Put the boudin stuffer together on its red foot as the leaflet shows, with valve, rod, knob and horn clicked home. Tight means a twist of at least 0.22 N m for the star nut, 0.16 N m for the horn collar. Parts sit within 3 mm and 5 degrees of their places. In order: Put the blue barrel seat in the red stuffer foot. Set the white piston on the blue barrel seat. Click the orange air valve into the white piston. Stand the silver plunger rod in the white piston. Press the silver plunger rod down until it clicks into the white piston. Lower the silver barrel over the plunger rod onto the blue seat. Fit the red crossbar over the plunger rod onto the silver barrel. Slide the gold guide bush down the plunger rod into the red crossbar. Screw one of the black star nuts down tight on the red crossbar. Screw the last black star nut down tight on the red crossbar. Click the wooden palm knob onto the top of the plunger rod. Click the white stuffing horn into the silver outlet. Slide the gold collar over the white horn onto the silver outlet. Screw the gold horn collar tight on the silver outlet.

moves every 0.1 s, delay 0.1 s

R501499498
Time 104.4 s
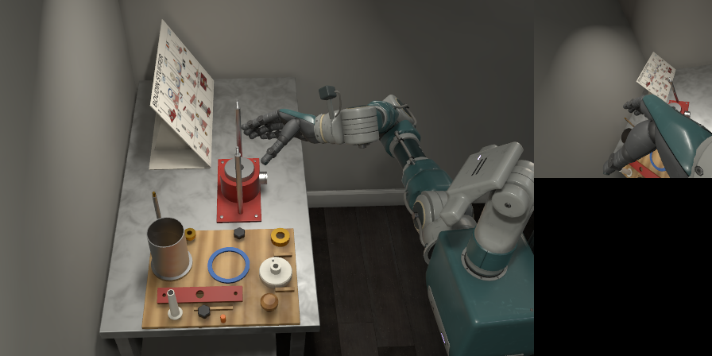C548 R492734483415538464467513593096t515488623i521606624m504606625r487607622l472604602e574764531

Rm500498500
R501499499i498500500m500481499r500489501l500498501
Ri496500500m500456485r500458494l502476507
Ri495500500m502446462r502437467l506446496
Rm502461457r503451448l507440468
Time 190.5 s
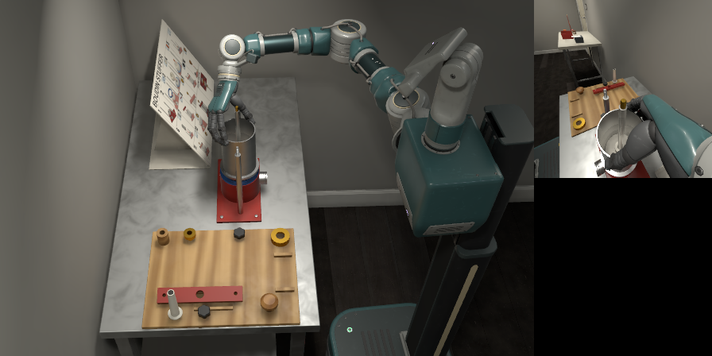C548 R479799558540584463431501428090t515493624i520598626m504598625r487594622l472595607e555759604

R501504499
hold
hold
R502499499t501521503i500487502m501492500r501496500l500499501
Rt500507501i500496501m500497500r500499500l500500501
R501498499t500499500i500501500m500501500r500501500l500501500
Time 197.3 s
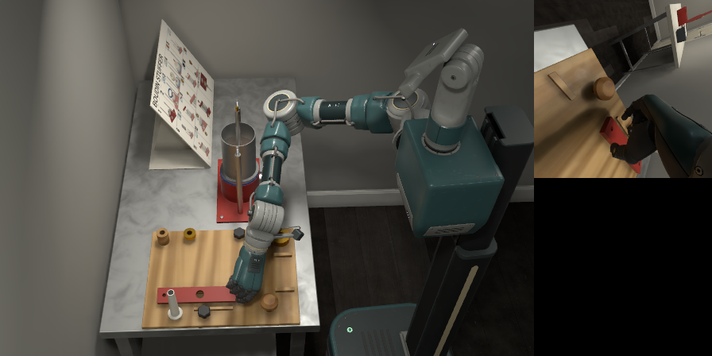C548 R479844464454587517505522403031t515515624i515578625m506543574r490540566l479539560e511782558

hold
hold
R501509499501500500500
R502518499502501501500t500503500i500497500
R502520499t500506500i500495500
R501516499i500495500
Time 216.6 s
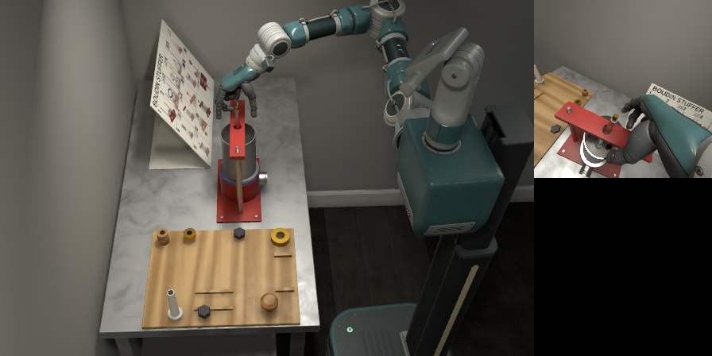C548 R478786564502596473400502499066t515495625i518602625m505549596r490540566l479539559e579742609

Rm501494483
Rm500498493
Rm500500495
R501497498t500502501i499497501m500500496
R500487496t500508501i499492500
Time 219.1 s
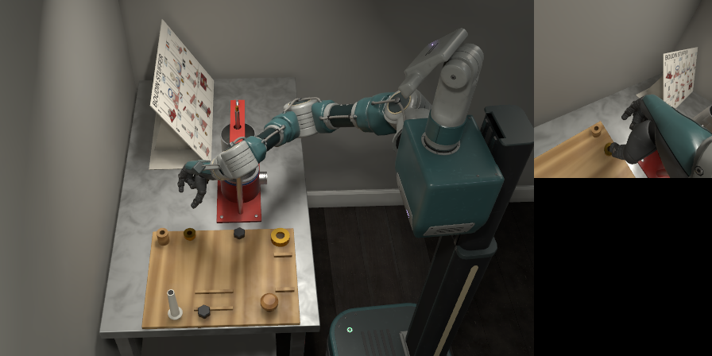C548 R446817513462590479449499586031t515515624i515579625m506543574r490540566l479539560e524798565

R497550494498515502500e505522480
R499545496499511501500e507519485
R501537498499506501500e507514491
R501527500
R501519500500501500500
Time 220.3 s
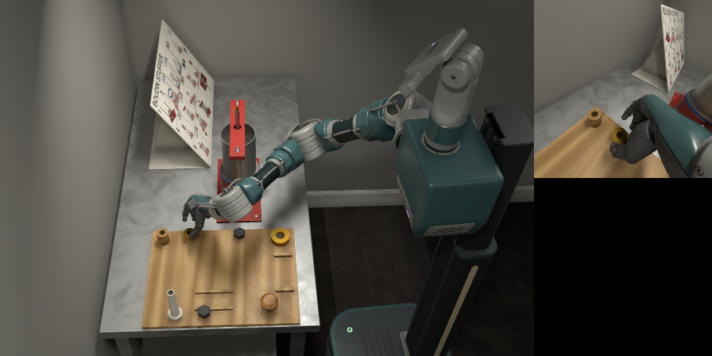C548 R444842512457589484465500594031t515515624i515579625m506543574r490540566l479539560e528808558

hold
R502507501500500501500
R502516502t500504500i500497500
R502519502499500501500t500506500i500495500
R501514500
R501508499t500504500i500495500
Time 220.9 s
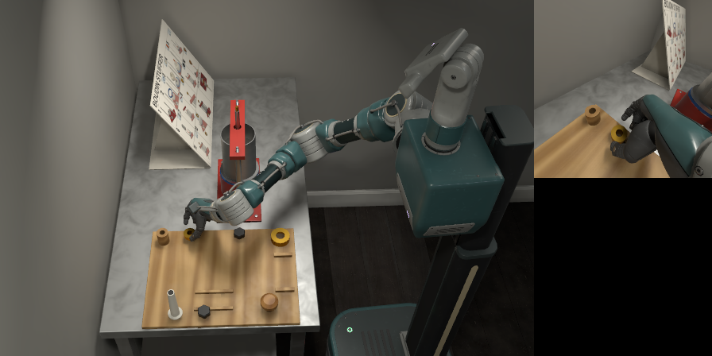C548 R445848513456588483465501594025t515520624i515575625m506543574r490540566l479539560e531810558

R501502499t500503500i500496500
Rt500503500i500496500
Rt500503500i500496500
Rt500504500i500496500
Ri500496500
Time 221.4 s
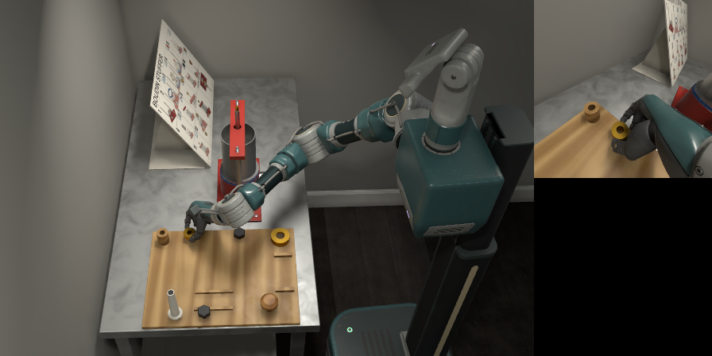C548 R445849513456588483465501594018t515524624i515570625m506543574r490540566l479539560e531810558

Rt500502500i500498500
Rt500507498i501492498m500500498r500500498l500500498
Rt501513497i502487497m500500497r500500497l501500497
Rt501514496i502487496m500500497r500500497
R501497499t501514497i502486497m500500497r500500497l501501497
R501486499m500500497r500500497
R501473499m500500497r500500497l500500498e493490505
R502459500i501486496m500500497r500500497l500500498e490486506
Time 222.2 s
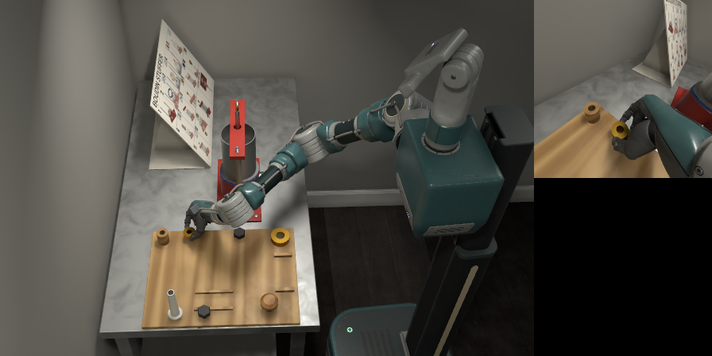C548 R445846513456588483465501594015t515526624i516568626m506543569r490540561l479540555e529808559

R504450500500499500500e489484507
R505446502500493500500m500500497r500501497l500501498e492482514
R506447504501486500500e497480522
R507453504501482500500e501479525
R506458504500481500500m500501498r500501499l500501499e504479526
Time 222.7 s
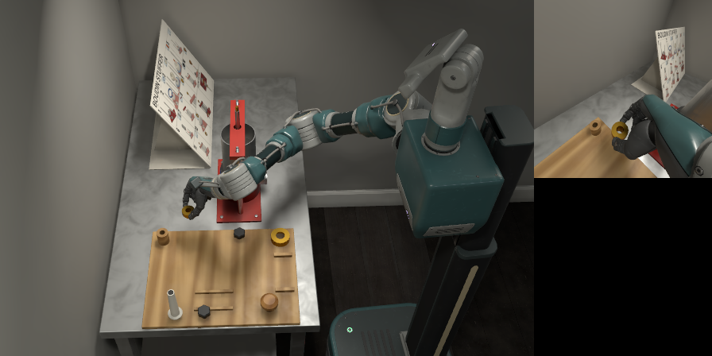C548 R447820514458588478453500588015t515525624i515567625m506543565r490541557l479541552e527799567

R506463504500481500500
R506465504500480500500
R506466504500480501500m500501499r499501499l500500499
R506467505500481501500
R507469506500481500500
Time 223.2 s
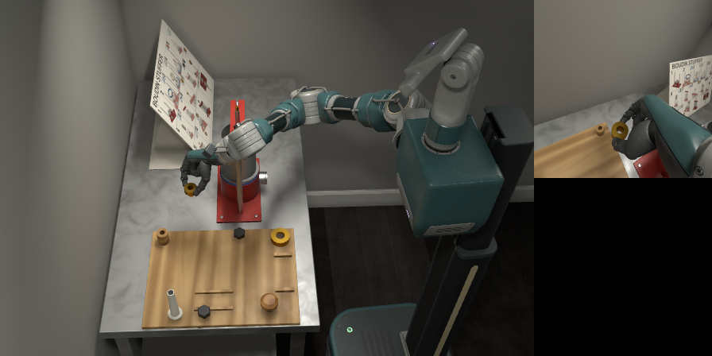C548 R450802516469588465425500566016t515525624i515567625m506545563r490542556l478542551e530789579

R507468506499480500500
R507467506499480500500
R508466507500481501500e510479519
R510464509500481501500
R513461512500481500500
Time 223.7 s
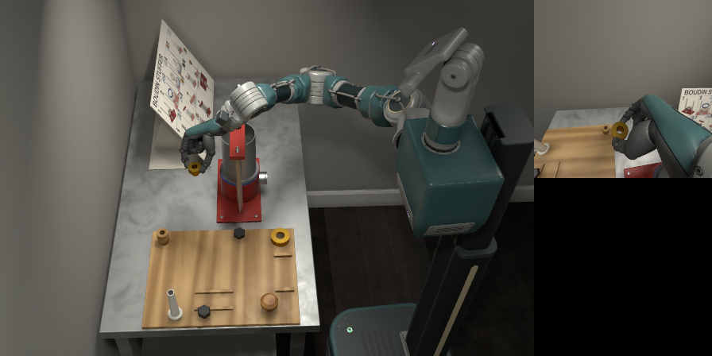C548 R454785519483588456407500536016t515525624i515567625m506545563r490542556l478542551e535779589

R517458516500484500500
R520456521500488500500
R525459527
R528465532500498500500
R530476538
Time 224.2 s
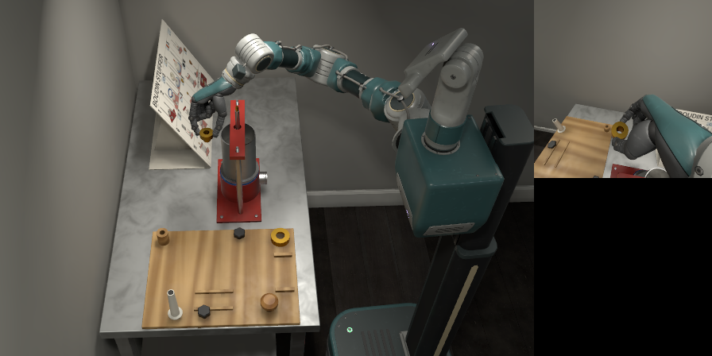C548 R464764531493588453401500516016t515525624i515567625m506545563r490542556l478542551e544768598

R530486543
R527495547
R523500545
R515507536e564440510
R508513526e542457501
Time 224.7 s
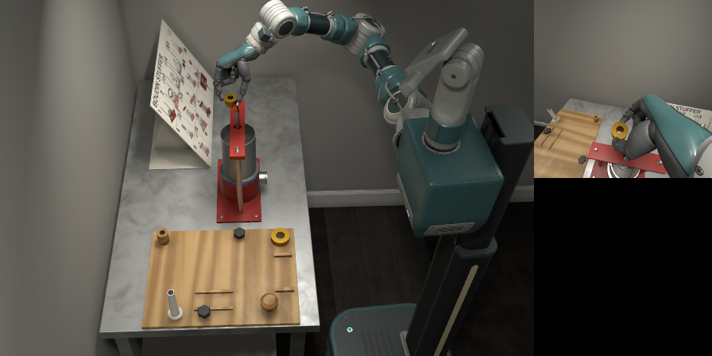C548 R478759554493588453401500515016t515525624i515567625m506545563r490542556l478542551e576746609

R502517514
R500517505
R501510500
R502503499
hold
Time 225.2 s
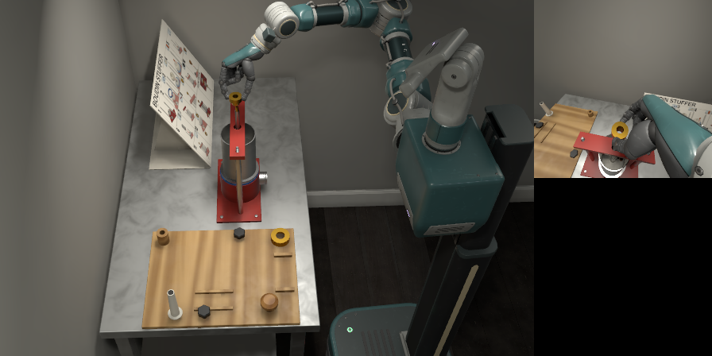C548 R479766559493588453401500515016t515525624i515567625m506545563r490542556l478542551e582740608

R501499498
hold
hold
hold
R501503498500500499500
R502508497501500498500
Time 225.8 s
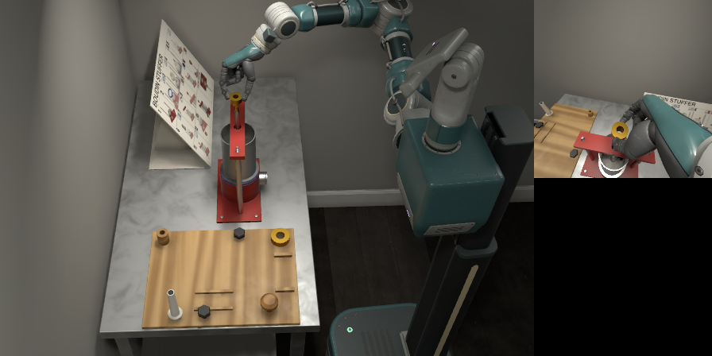C548 R479766559493588453401500515016t515525624i515567625m506545563r490542556l478542551e582740608

R502511497
R501510498
R501510499
R501513499
R501518499
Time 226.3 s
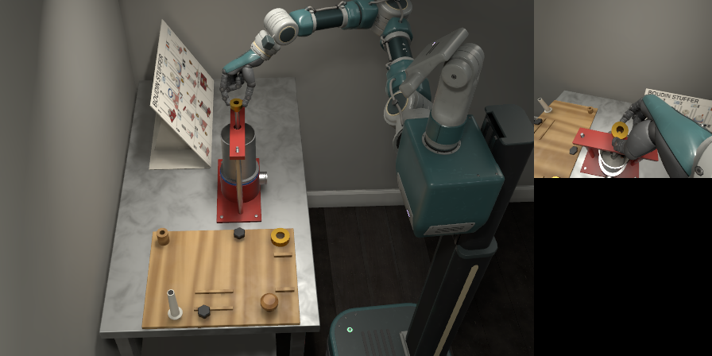C548 R479773559495588454401502515016t515525624i515567625m506545563r490542556l478542551e582740608

R501523498t502515496r500501500
R500525498
R500523498
R500518498
R501513498
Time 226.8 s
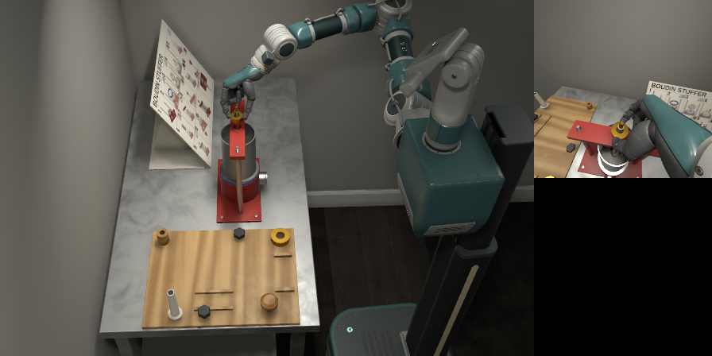C548 R479785559495588454401502515016t516525624i515567625m506545563r490543556l478542551e582739608

R501511498
R501510499
R501506499
hold
hold
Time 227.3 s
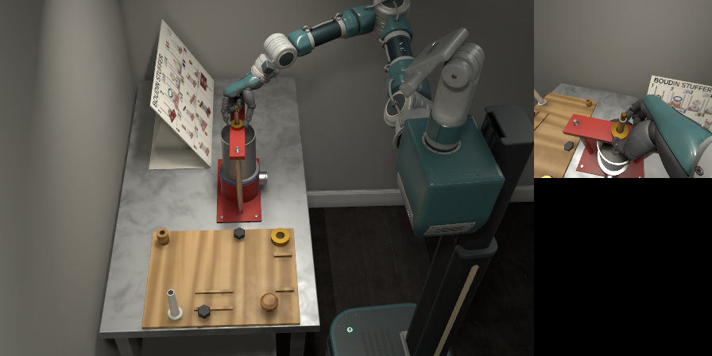C548 R479790559495588454401502515016t516525624i515567625m506545563r490543556l478542551e582739608

Rt501511498i501490498
R501498499t500504499i500497499
Rt500499500i500501500
Rt500499500
Rt500499500i500502500
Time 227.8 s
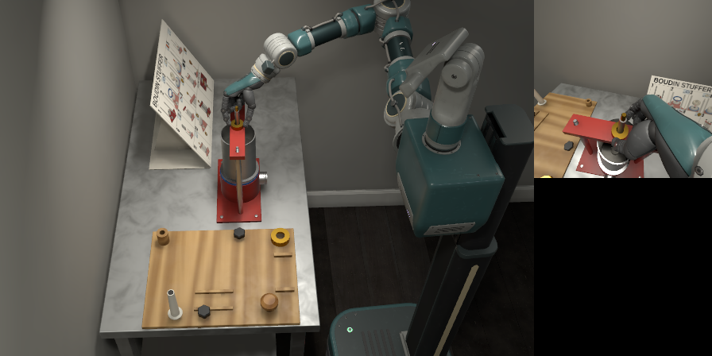C548 R479789559495588454401502515019t516523624i515569625m506545563r490543556l478542551e582739608

R501498499t500498500i500502500
R501493502t500495500i500506500m500499502r500499501l500499501
R501488505t500492500i500508500m500499505r500500503
R502487506t500494500m500500506r500498506l501498505
R502489504m500500506r500499503l501499504
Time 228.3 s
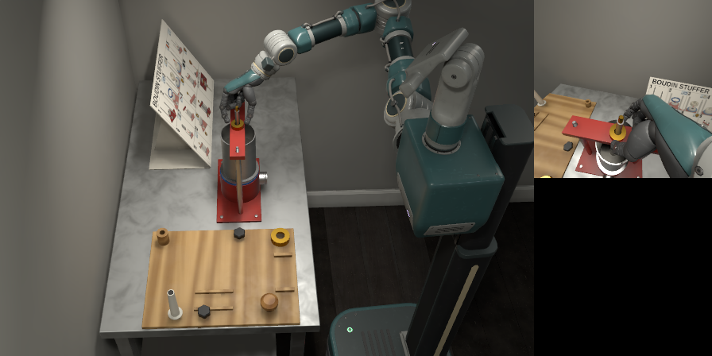C548 R479786561494588454401502515028t515517625i515576625m506544566r490542558l478541552e583738608

R502493502m500500506r500497504
R501497500m500499505r500498504l500500502
hold
Rl500500502
Rr500501501
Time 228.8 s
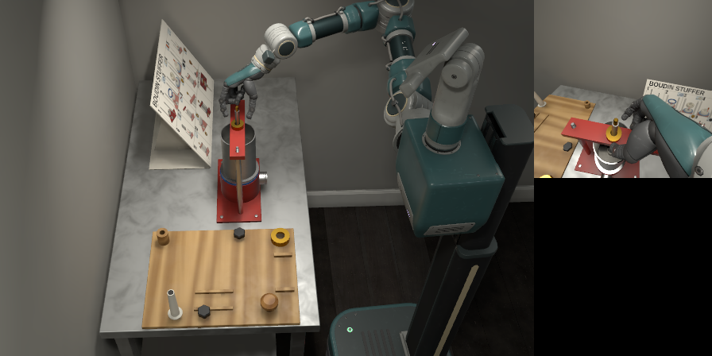C548 R479784562495588454401502515031t515515625i515578625m506543574r490539565l478539557e584738608

Rr500501501l501500502
Ri500502500m500500501
Rt500494501i502509501m499501512
Rt500484501i505517501m498514535
Rt500477499i506519500m499537546
Rt500480498i507518498m501557535
Rm502547515l500500501
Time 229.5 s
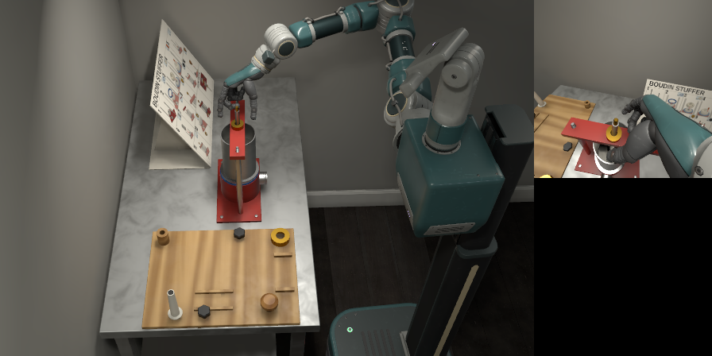C548 R479784562495588454401502515073t515495625i520598626m504568619r490540566l479539559e584738608

Rm502527502
hold
Rm500503499
R501493497t500505501i500491501m500494499
R501483493t500511501i500486501m500488499
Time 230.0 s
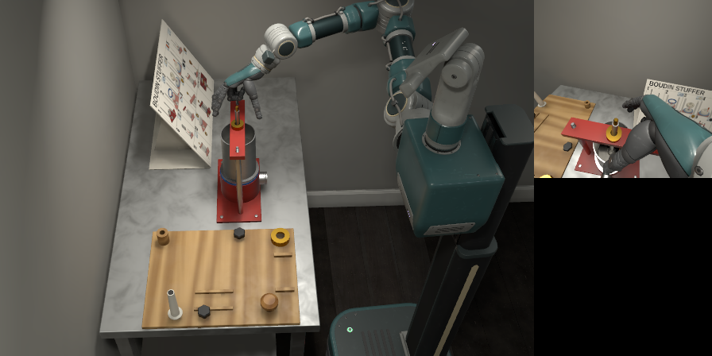C548 R479784562495588454401502515096t515488623i524605624m507606625r490540566l478539560e584738608

R498475482t500515501i500486500m500488500
R493471468t500513500i500488500m500487500
R486479457t500512500i500488500m500487500
R480491453502501499500t500513500i500488500m500488500e436567492
R477505452504503498500t500511500i500495500m500490500e429565480
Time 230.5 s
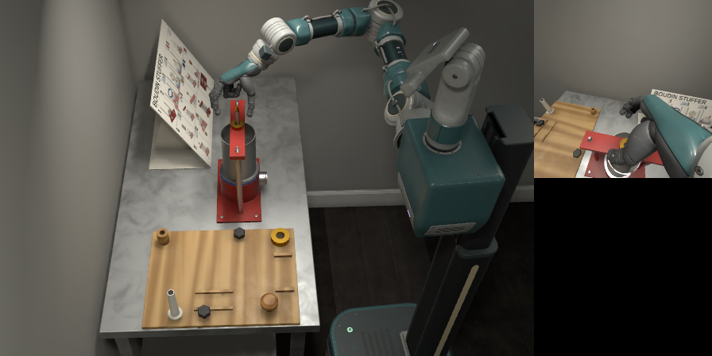C548 R475773548495589454401502516060t515508624i524582625m506584625r490540566l478539560e566757607

R476514452506505498500t500504500i500496500m500495500
R479524453507506498500t500503500m500497500
R482530457508507498500t500504500i500496500m500498500
R484536462509507497500t501518497i499490499m500491498r500500498l501500498
R487540465509507497500t500503500i500498500m500498500r501500500l501500500
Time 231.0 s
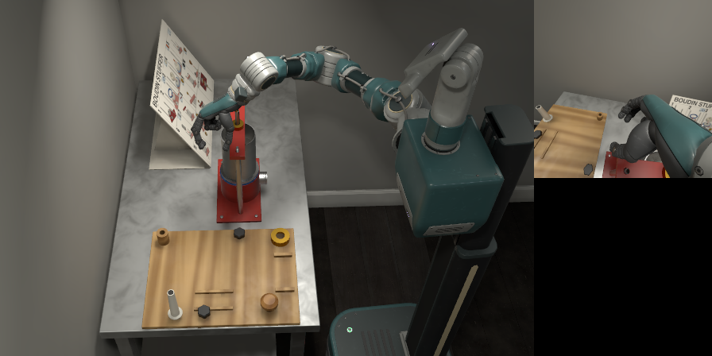C548 R463784525494594465404504526042t515519624i524575625m506576625r490540566l478539560e536777591

R491544468510508497500t499495500i500503500m500502501r500500501
R496547472510508497500l500500501
R502549477510508497500i500503500
R508550482510508497500
R515549487509508497500
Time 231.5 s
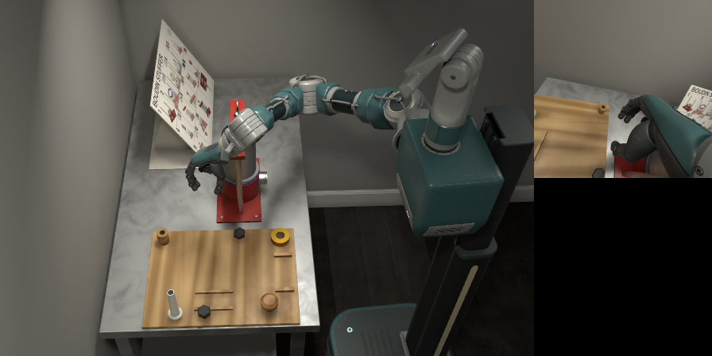C548 R460809512496598483409504540043t515518624i524576625m506576625r490540566l479539560e526788576

R522548492508507497500e504518491
R529545498508506497500e508515497
R533540503507505498500
R531535506505504498500
R525531506503503499500
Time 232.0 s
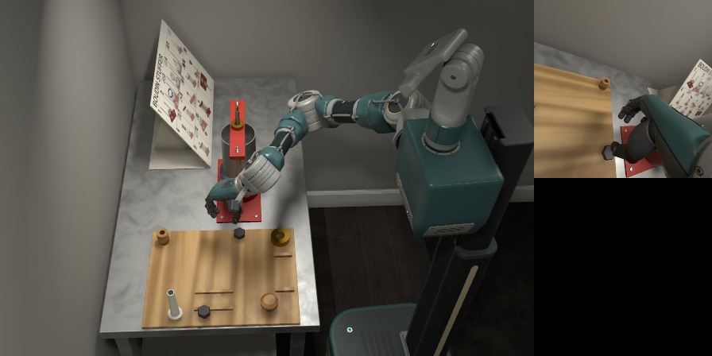C548 R473833511500600497414501551044t515517624i524576625m506576625r490540566l479539560e531797574

R516526504502502499500
R507521501
R501513499
R501506499
hold
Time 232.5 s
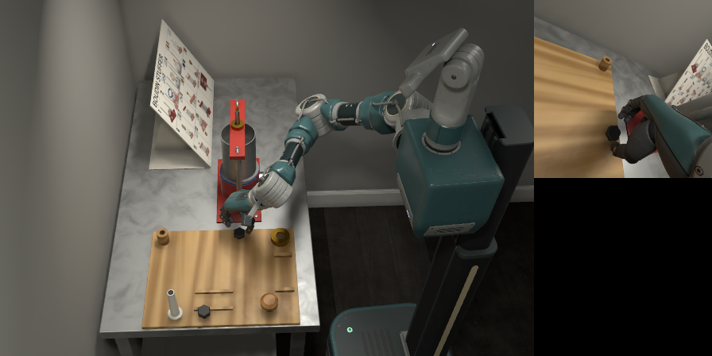C548 R478844513501600499415501553044t515517624i524576625m506576625r490540566l479539560e534800575

hold
hold
hold
R500507500
R501515501500501501500t500503500i500498500m500497500
R501517500t500505500i500495500m500495500
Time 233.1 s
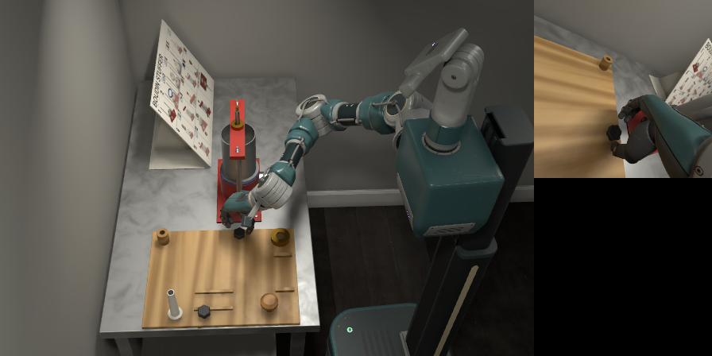C548 R478846513501600499415501553044t515517624i524576625m506576625r490540566l479539560e535801575

R501514500m500495500
R501508499t500504500i500495500m500495500e501499502
Rt500503500i500496500m500495500
Rt500503500i500496500m500495500
Rt500503500i500496500m500494500
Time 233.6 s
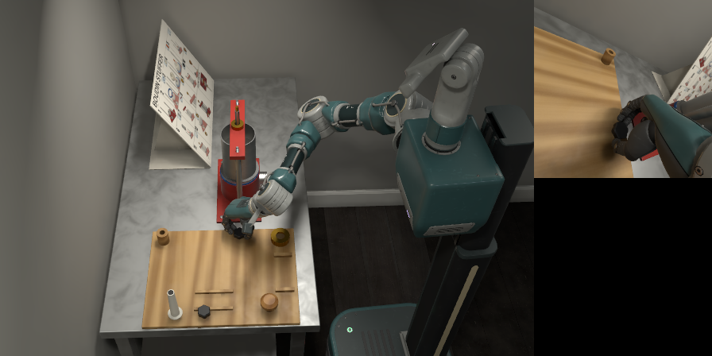C548 R478851513500600499416501554030t515524624i524569625m506568626r490540566l479539560e536802575

Rt500499500i500496500m500499499
Ri500498500
Rt501506499m500497499r500500499l500500499
Rt501513498i499497499m500494499r500500497l500500497
Rt501512498
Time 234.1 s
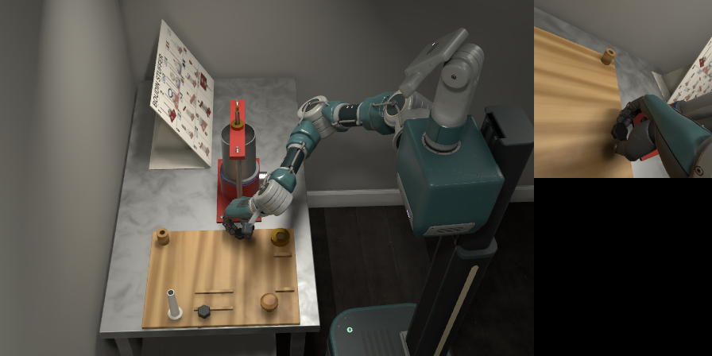C548 R478851513500600499416501554027t515524624i524566625m507566625r490540566l479539559e536802575

Ri499495499m499493498r500500497l501500497
R501497499r500500497
R501487499r500500497l501501498
R499475499500499500500m500494498r500500497l500501498
R491463498500497500500
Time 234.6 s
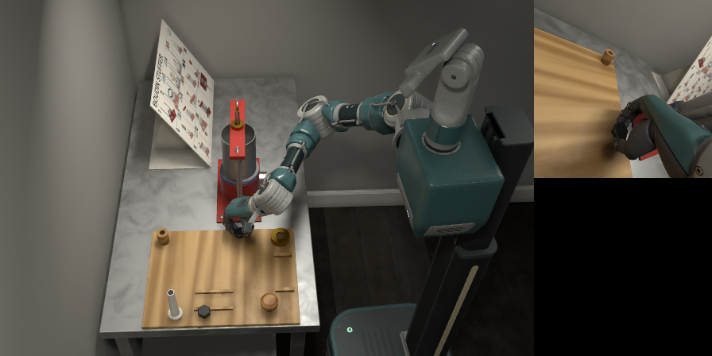C548 R478848513500600499416501554025t515525624i523566626m506565626r490540561l479540555e535800575

R482456497500495500500r500501497l500500498
R474454497500492500500
R470455500500490500500t500509498r500501498l500501498e483476502
R468455505500487501500e487473507
R469456511500486501500e492473510
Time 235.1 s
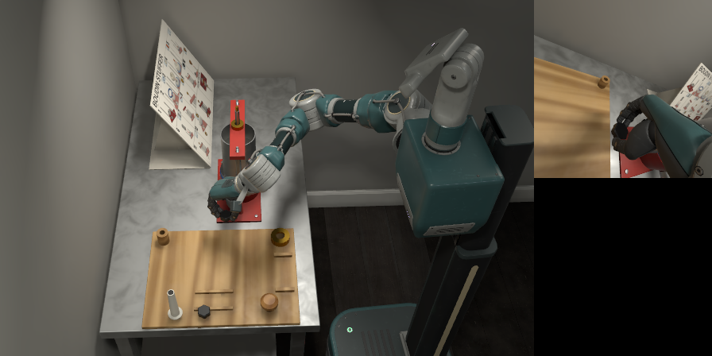C548 R466825513501600499409501542025t515525624i523566626m506565626r490541557l478541552e527790575

R472457518500485501500i500496499r500501499l500501499
R476459524500484501500
R482461532500484501500
R489463538500484501500t499509498r499501499
R496466542500485501500
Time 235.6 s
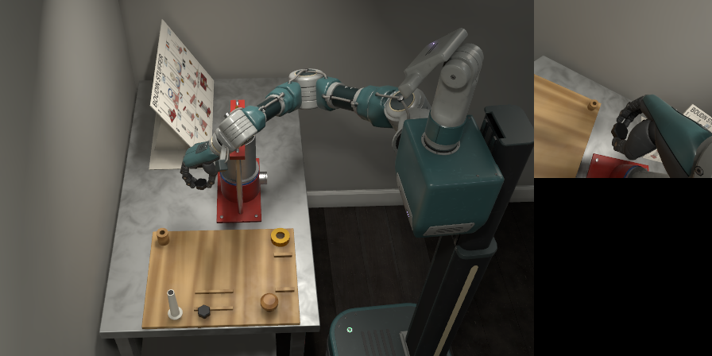C548 R453804525500600499401500515025t515525624i524566626m506565626r490542556l478542551e530777585

R503469545500485500500t499511497i499495498m500493497
R509472545500486500500t500512497r500501500
R514474545500487501500t501513497m500492497
R518476545500488501500t501514497i500495499
R522477545501490500500
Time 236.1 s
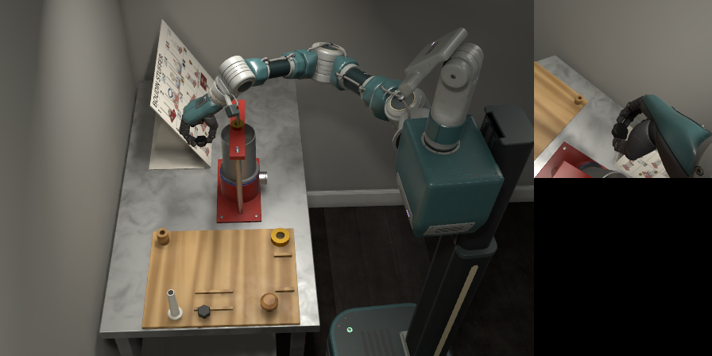C548 R456789549500600499401500489025t514525624i523565625m507565625r490543556l478542551e546767599

R525478543501494500500
R528480542
R530483540500499500500
R531486538
R528494531
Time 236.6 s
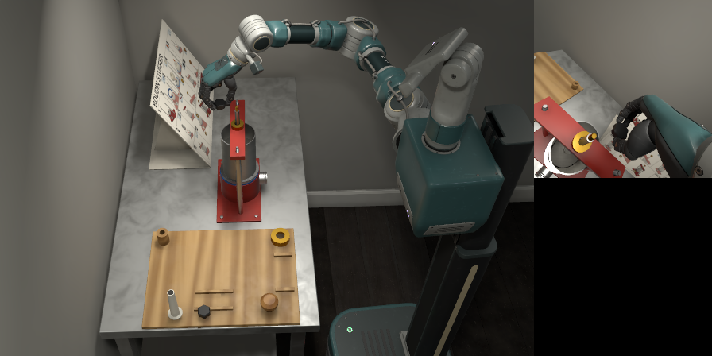C548 R470779572500600499402499481025t514525624i524565625m507565625r490543556l478542551e569753608

R523502524
R513510513
R505514504
R501510499
hold
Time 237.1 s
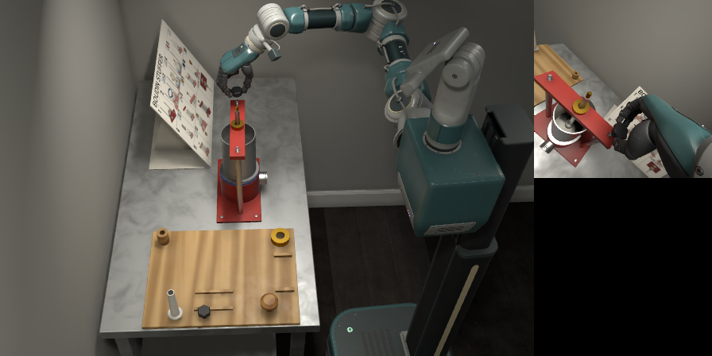C548 R478782581500600499402500481025t514525624i524565625m507565625r490543556l478542551e580745609

hold
hold
hold
R502503499501500503500t502513497m499491496e506498500
R503506498502500506500e514494500
R503506498502500506500
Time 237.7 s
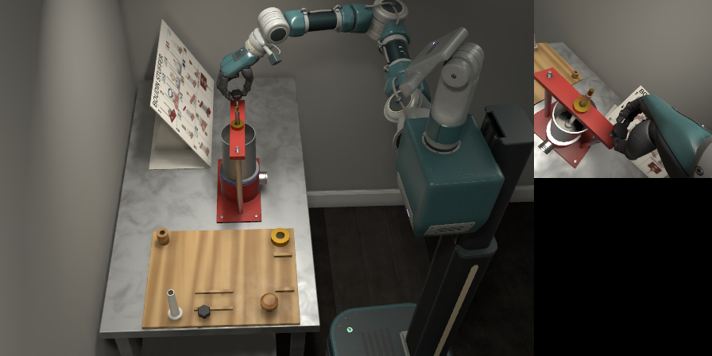C548 R478784581496600501402496481025t516525624i524565625m506564625r490543556l478542551e582744609

R502506498
R501507499
R501508499
hold
hold
